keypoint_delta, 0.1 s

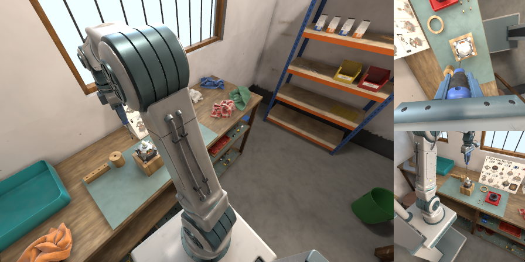R -290 417 476, 1 100 1, 55 0 -84, 31. Base. Camera 781, 0 73 68, 100 0 0

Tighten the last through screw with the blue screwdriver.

R495514499489500479504500523 B500500500
